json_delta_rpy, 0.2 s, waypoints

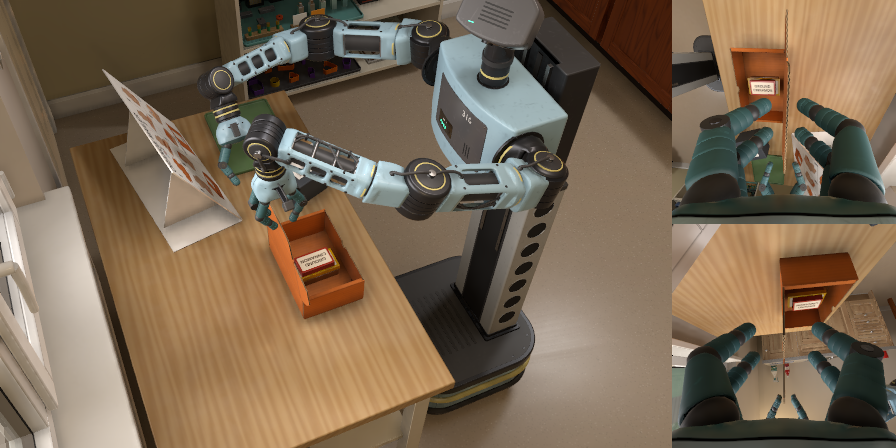R 568 -156 206, -8 70 -71, -99 0 10, 57, tips 18 -37 131, 19 37 131, -19 37 131, -19 -37 131. L 573 69 311, -8 0 -100, 100 2 -8, 25, tips 19 21 131, 19 -21 131, -19 -20 131, -19 21 131. Base. Camera 868 1011 1477, -26 -58 -77, -92 39 1

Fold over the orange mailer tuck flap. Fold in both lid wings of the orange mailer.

{"right": {"position": {"x": 3.5, "y": 2.3, "z": -1.6}, "rotation": {"roll": 0.5, "pitch": -1.7, "yaw": 1.2}, "grip": 0.52, "thumb": {"thumb_x": 0.0, "thumb_y": 0.0, "thumb_z": -0.7}, "index": {"index_x": 0.0, "index_y": 0.5, "index_z": 0.0}, "middle": {"middle_x": 0.0, "middle_y": 0.4, "middle_z": 0.0}, "ring": {"ring_x": 0.0, "ring_y": -0.3, "ring_z": 0.0}}, "left": {"position": {"x": 0.1, "y": -5.1, "z": -1.6}, "rotation": {"roll": -0.1, "pitch": -0.4, "yaw": 0.0}, "thumb": {"thumb_x": 0.0, "thumb_y": -0.1, "thumb_z": -0.3}, "index": {"index_x": 0.0, "index_y": -0.4, "index_z": -0.7}, "middle": {"middle_x": 0.0, "middle_y": 0.6, "middle_z": 0.0}, "ring": {"ring_x": 0.0, "ring_y": 0.1, "ring_z": -0.5}}}
